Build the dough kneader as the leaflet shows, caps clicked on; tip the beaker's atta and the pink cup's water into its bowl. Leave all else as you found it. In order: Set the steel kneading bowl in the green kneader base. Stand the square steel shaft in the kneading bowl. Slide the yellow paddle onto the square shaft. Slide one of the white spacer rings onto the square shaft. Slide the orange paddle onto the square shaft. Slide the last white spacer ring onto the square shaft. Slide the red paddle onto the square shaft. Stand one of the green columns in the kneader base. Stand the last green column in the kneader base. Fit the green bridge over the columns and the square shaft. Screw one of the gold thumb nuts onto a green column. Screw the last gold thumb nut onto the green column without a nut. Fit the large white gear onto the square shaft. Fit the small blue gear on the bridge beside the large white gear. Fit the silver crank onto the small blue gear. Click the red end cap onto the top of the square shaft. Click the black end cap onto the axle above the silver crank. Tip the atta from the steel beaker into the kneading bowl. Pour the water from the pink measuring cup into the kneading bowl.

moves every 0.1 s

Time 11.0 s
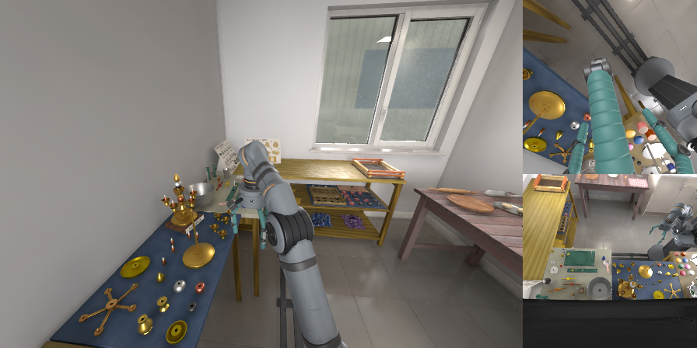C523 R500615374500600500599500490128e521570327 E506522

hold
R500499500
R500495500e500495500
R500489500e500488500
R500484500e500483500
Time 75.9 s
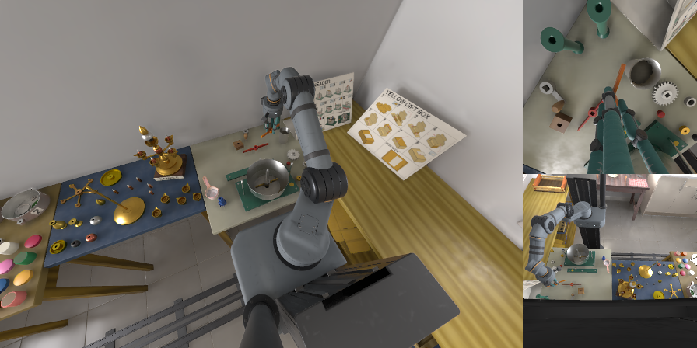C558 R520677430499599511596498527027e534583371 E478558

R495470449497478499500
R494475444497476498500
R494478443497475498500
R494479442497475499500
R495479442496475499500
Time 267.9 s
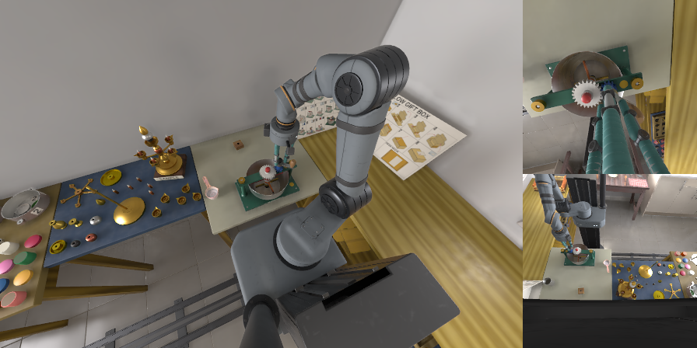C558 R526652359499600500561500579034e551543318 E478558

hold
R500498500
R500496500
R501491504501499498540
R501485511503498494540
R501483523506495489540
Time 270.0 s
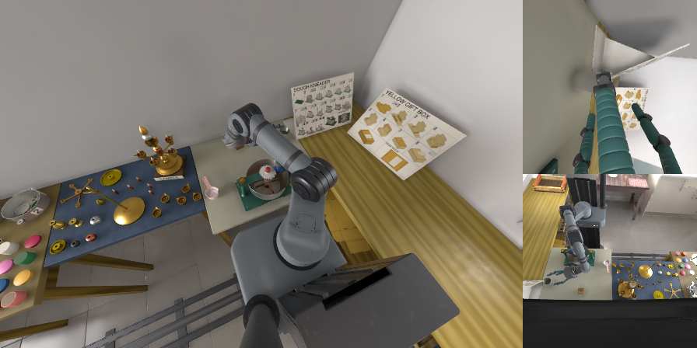C558 R529679425577537552480436574088e494603362 E478558

R501505505
hold
R500500500500499500500
hold
hold
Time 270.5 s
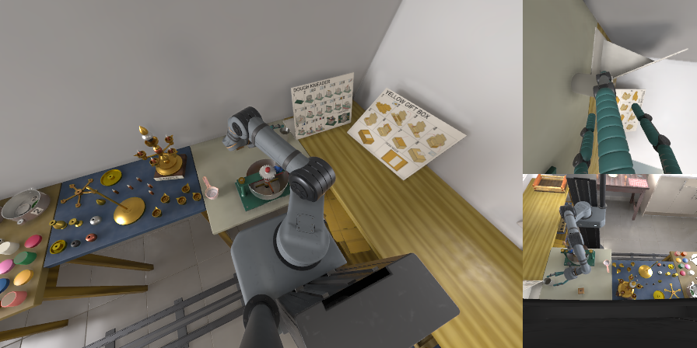C558 R529681427578534553477437574088e493606363 E478558

R503504502
R507507504
R513512507
R517516511
R520517514
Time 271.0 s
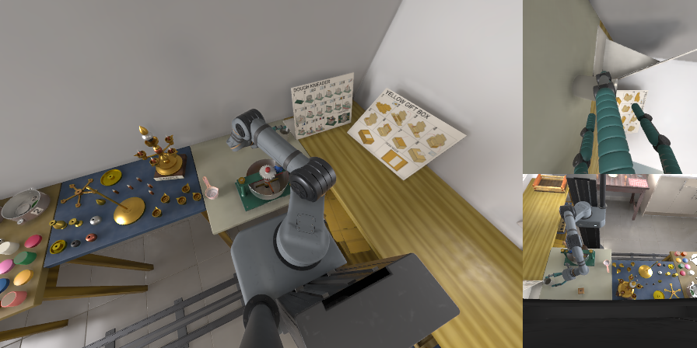C558 R534685430578534553477437574088e497611365 E478558

R522516515
R519513513
R514510510
R508506506
R504503503
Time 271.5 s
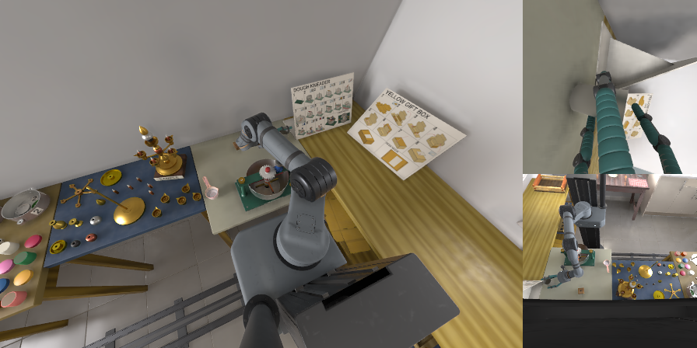C558 R543692436578534553477437574088e503617369 E478558

hold
hold
R500500500500500500470
hold
hold
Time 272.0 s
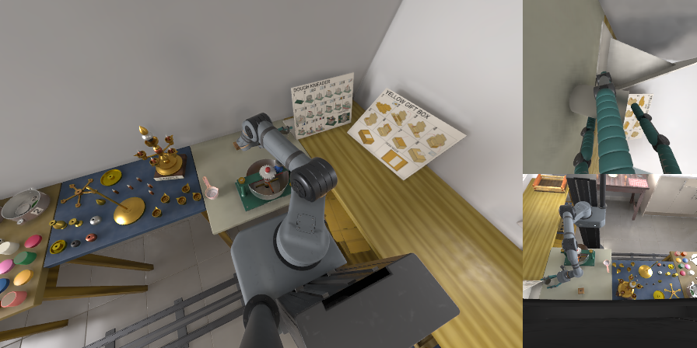C558 R544692436578534553477437574084e504617370 E478558

hold
hold
hold
hold
hold
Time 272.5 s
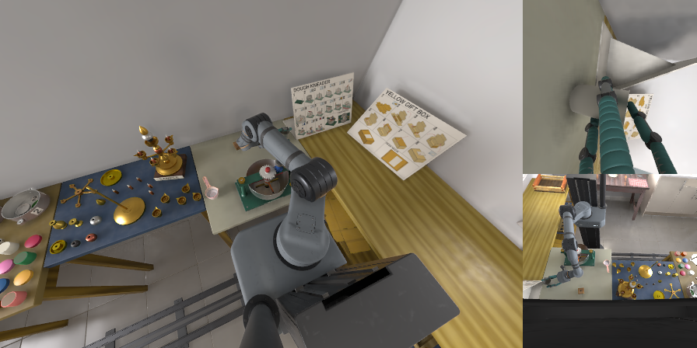C558 R544692436578534553477437574067e503617370 E478558

hold
R500497500
R500494499
R499487496499500500500
R498481490498500500500
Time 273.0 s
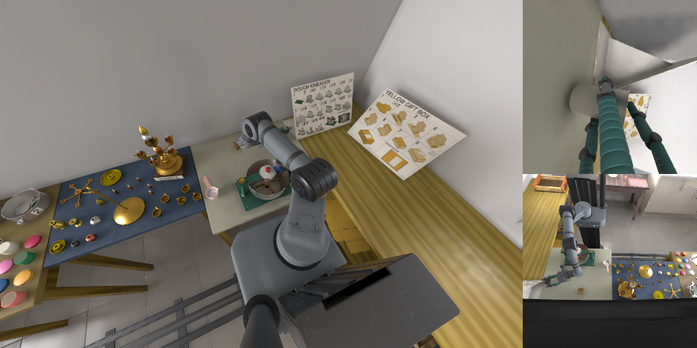C558 R544689435577534553477437574068e504614369 E478558

R496475482496500499500
R494471474494500499500
R492469468492500499500
R492468464491501498500
R492468463491501498500
